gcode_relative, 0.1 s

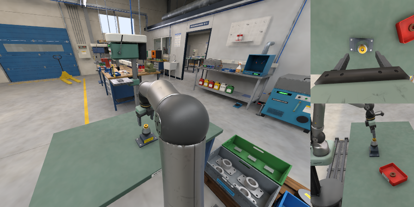R 510 -134 172, 15 -4 -99, 14 -99 6, 80. Camera 11 103 569, 76 -46 -45, -52 -85 0

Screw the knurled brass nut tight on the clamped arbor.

G91 G1 X-6.1 Y1.9 Z5.8 A-1.0 B-3.7 C0.1 S107.9
